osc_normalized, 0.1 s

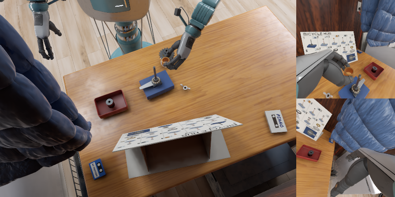R 501 -118 297, 0 0 -100, 100 0 0, 96, tips 15 -12 123, 21 106 124, 4 106 125. L 482 324 204, 13 -69 -71, -98 -19 1, 26, tips 15 -24 124, 24 -66 125, 6 -65 125. Base. Camera 1052 413 988, -44 -16 -88, -14 98 -11

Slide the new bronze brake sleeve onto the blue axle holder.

[0.000, 0.000, 0.000, 0.000, 0.000, 0.000, -1.00, 0.000, 0.000, 0.000, 0.000, 0.000, 0.000, 0.000, 0.000, 0.000, 0.016, -0.087, -0.019, -0.003, 0.005, -0.062, 0.76, 0.000, 0.000, 0.000, 0.000, 0.000, 0.000, 0.000, 0.000, 0.000, 0.000, 0.000, 0.000]
